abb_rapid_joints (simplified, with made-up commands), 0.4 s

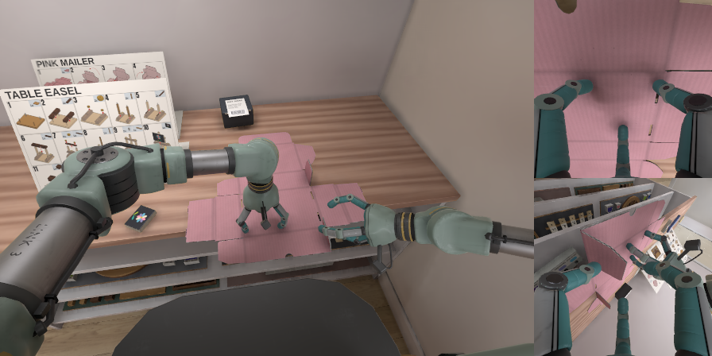R joints 35 76 -73 122 95 -10 -34, 404 -218 859, 48 72 -51, 28 42 86, 70, tips 0 -43 146, 37 21 147, -37 21 147. L joints 76 4 -100 79 105 -92 46, 480 -50 797, 1 -1 -100, -50 87 -1, 95, tips 0 55 147, 48 -28 146, -48 -28 147. Torso joints 371. Base. Head -8 49. Camera 98 -12 1404, 65 -9 -75, -14 -99 0
T_ROB_R: MoveAbsJ [34.9,75.8,-72.9,121.9,95.1,-10.1,-34.3], v10, fine, tool0;
T_ROB_R: g_MoveTo 70.1;
T_ROB_R: Set_thumb [0.0,-43.4,146.2];
T_ROB_R: Set_index [37.3,21.4,146.8];
T_ROB_R: Set_middle [-37.1,21.5,146.5];
T_ROB_L: MoveAbsJ [75.9,3.6,-99.7,79.3,104.7,-91.7,45.6], v10, fine, tool0;
T_ROB_L: g_MoveTo 94.7;
T_ROB_L: Set_thumb [0.0,55.2,146.8];
T_ROB_L: Set_index [48.2,-27.7,146.3];
T_ROB_L: Set_middle [-48.0,-27.6,146.6];
Set_torso [371.4];
Set_base [0.0,0.0,0.0];
Set_head [-8.0,48.6];

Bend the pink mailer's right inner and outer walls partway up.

T_ROB_R: MoveAbsJ [32.4,80.1,-67.8,123.5,65.3,-18.4,6.2], v150, fine, tool0;
T_ROB_R: g_MoveTo 70.8;
T_ROB_R: Set_thumb [0.0,-43.9,146.1];
T_ROB_R: Set_index [37.5,21.6,146.9];
T_ROB_R: Set_middle [-37.3,21.1,146.6];
T_ROB_L: MoveAbsJ [74.6,3.0,-100.1,77.4,104.1,-91.3,44.6], v20, fine, tool0;
T_ROB_L: g_MoveTo 103.0;
T_ROB_L: Set_thumb [0.0,58.2,145.8];
T_ROB_L: Set_index [48.0,-33.6,147.0];
T_ROB_L: Set_middle [-51.0,-34.6,147.5];
Set_base [0.0,-0.1,0.0];
